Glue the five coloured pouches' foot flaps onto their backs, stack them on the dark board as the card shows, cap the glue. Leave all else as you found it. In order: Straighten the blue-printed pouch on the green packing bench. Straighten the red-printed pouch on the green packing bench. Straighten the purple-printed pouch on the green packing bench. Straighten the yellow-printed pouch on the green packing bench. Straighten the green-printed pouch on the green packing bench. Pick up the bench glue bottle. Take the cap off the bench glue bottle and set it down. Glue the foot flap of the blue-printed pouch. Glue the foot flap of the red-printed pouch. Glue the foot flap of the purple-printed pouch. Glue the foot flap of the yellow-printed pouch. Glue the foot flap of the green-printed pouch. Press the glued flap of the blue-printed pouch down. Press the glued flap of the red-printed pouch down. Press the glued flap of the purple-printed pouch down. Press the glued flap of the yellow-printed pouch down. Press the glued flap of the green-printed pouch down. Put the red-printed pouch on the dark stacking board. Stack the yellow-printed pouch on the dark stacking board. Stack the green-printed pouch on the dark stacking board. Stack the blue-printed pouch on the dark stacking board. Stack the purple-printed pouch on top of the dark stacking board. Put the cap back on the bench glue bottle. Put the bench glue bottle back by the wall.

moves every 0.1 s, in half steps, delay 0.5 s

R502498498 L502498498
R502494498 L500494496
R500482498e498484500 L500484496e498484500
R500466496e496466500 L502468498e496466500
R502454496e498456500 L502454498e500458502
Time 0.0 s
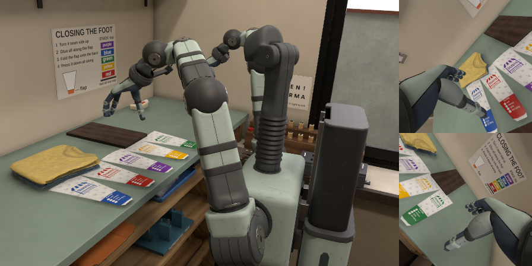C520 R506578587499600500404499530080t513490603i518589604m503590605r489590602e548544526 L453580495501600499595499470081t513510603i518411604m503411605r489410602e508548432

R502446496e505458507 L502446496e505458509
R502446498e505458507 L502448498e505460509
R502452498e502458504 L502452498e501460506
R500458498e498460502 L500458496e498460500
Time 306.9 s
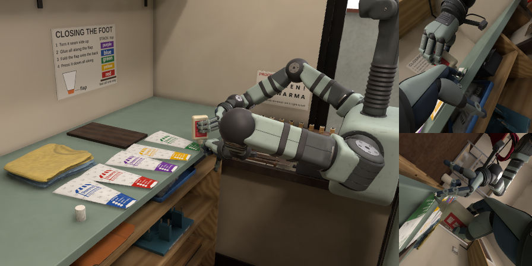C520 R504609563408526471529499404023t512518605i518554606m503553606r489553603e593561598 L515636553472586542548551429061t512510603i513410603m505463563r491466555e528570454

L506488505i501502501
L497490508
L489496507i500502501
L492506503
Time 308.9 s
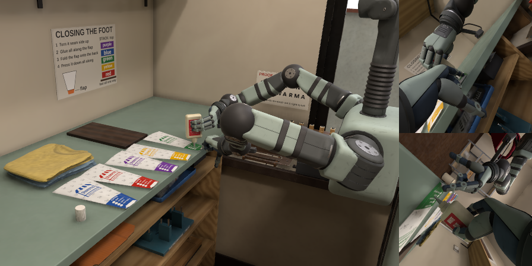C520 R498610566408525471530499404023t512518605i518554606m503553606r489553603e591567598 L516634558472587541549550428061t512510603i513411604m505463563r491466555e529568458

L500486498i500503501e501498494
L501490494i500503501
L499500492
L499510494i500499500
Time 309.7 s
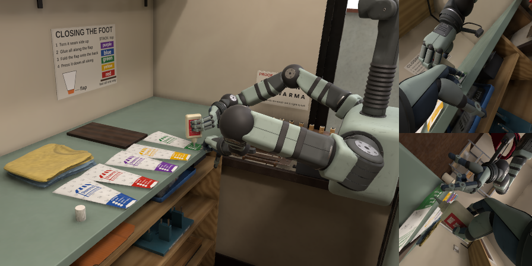C520 R499610566408525471530499404023t512518605i518554606m503553606r489553603e591567598 L515635557472587541548550428060t512510603i513412604m505463563r491466555e529569458

L501478494
L500476476
L498484460
L491498469i500499500
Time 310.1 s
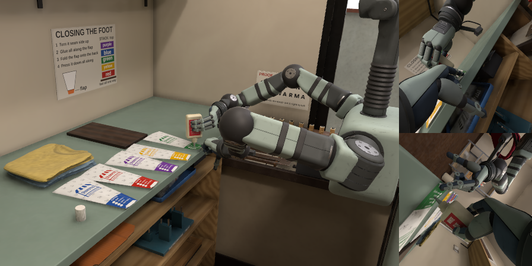C520 R499610566408525471530499404023t512518605i518554606m503553606r489553603e591567598 L515636557472586542548551429062t512510603i513409603m505463563r491466555e528570457

L485510489
L486512501
L491508505
L498512504
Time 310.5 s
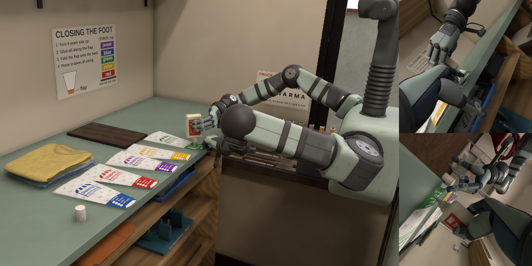C520 R499610566408525471530499404023t512518605i518554606m503553606r489553603e591567598 L515633553472587541549550428060t512510603i512412604m505463563r491466555e529568455

L500516500
L500512498
hold
Li501502501
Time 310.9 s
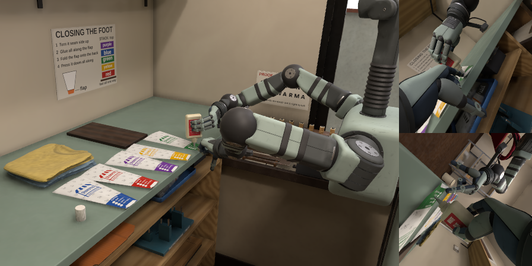C520 R498610566408525471530499404023t512518605i518554606m503553606r489553603e591567598 L512634551472587541549550428060t512510603i512412604m505463563r491466555e529568451

hold
hold
Li500503501
L500502500
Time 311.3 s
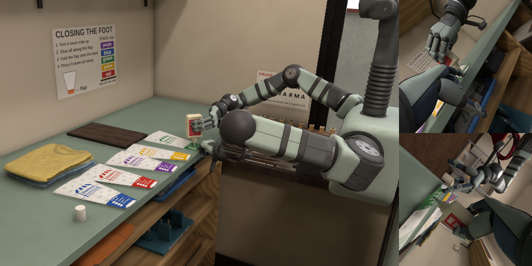C520 R499610566408525471529499404023t512518605i518554606m503553606r489553603e591567598 L512636551472586542548551429062t512510603i512409603m505463563r491466555e528570452

L500494500
L502486500i500504501e502492498
L506490505i500503501e500498504
L507500507i500499500e499502510
L505508507e497510510
L502512502
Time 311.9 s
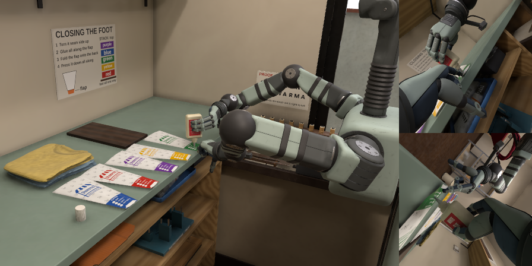C520 R499610566408525471530499404023t512518605i518554606m503553606r489553603e591567598 L512636551472586542548551429061t512510603i513410603m505463563r491466555e528570451

hold
hold
L500494500
L500486502i500502501
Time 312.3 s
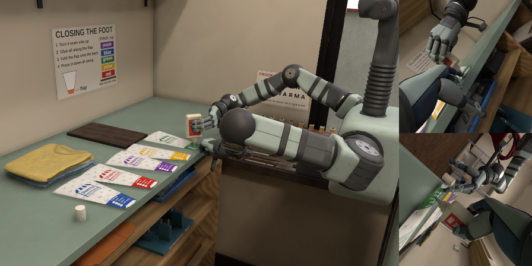C520 R499610566408525471530499404023t512518605i518554606m503553606r489553603e591567598 L512635552472587541549550428061t512510603i513411604m505463563r491466555e528569452

L503490506
L507500509
L505510507
L504514502
